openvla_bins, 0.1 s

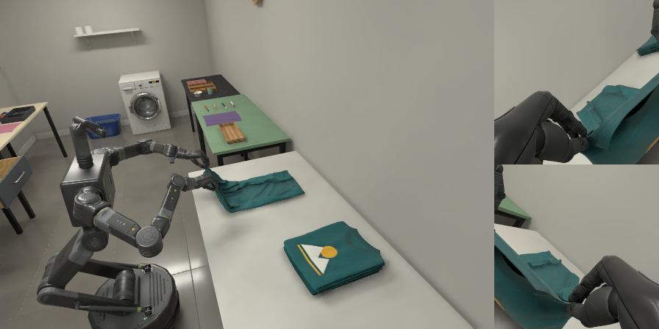R -172 118 1517, 49 55 67, 65 -74 14, 1, tips 13 36 125, 17 51 126, 5 52 126, -13 46 122, -28 50 110. L -238 11 1708, 59 70 40, -80 51 30, 0, tips 15 -37 125, 21 -52 126, 5 -53 126, -13 -46 122, -27 -49 110. Base. Camera 1817, -7 -86 -50

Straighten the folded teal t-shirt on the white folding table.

121 136 130 128 128 128 0 128 128 128 128 128 128 128 128 128 128 128 128 128 128 128 121 135 129 128 128 128 0 128 128 128 128 128 128 128 128 128 128 128 128 128 128 128 128 128 128
